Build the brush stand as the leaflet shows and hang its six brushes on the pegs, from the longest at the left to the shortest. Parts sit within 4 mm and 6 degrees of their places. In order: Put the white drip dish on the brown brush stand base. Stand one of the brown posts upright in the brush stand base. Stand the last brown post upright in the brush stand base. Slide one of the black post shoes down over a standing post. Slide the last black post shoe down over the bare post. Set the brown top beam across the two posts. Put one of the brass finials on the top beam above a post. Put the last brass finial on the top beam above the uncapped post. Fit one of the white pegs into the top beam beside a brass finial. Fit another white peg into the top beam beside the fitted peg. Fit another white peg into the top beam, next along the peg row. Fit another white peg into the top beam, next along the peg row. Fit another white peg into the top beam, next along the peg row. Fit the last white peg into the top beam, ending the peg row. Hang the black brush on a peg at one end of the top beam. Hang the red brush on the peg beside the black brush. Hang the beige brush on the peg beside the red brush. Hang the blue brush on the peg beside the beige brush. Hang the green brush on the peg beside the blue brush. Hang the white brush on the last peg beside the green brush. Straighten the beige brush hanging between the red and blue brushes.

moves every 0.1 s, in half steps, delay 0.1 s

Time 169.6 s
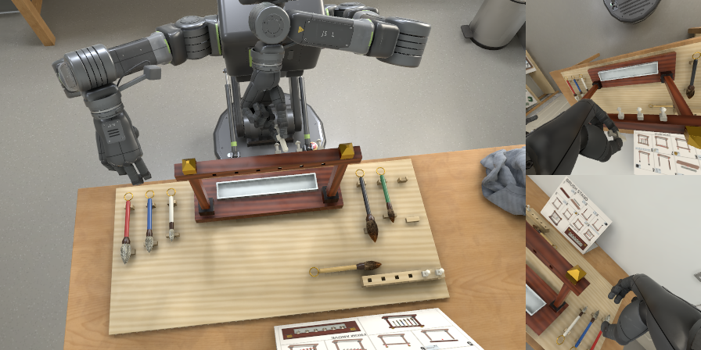C566 R433692341500600500527500404040t515519624i524575625m506574625r490540566l479539559e387698404 L505688356531533411549414485002t515466624i516443625m507455563r490458556l478458551e572670402

L456558525480538445500
L468560515484530453500
L480552508487522464500
L491534503492512479500
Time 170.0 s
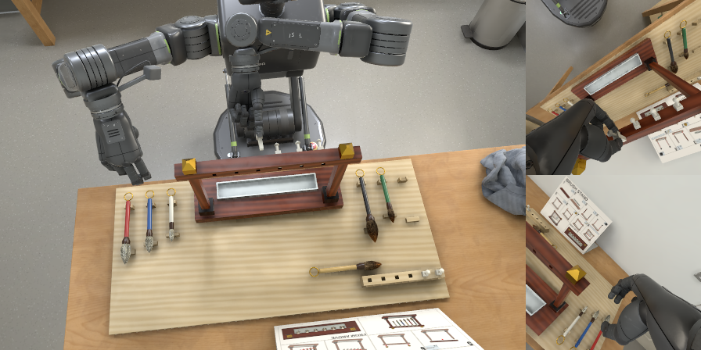C566 R433693341500600500527500404040t515519624i524575625m506574625r490540566l479539559e387697404 L495698361514512402511401490002t515466624i516443625m507455563r490458556l478458551e563669401

hold
hold
L504498501500500500500
hold
Lt503487496i502512496r500499500l501501502
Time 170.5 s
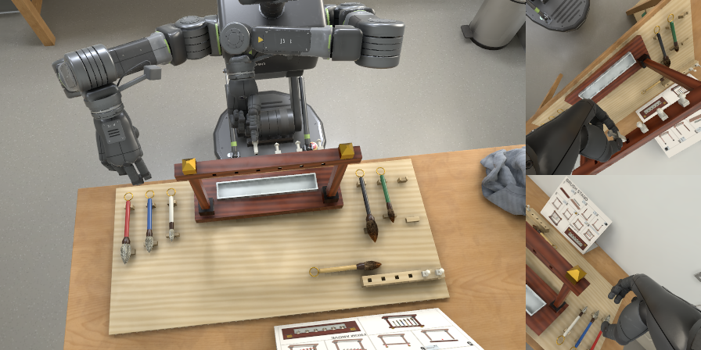C566 R433692341500600500527500404040t515519624i524575625m506574625r490540566l479539559e387697404 L493702361510507401501400493002t515466624i516443625m507455563r490458556l478458551e561669401

hold
hold
Lt502487496l501501501
Lt501487496
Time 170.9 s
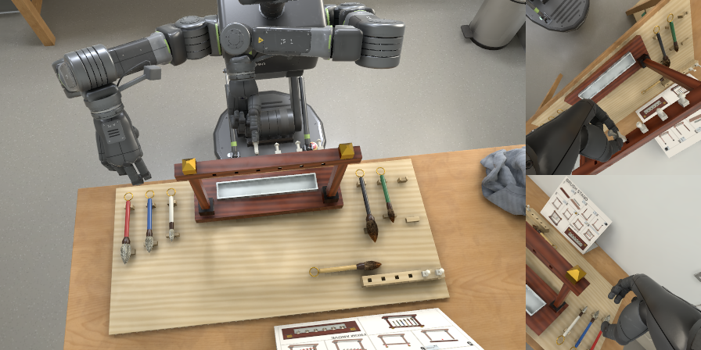C566 R433692341500600500527500404040t515519624i524575625m506574625r490540566l479539559e387697404 L493702361510507401501400493002t516466624i516443626m507455563r490457556l479459552e561669400

Ll501501501
hold
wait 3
L502498501498500499500
L501500498497502497500
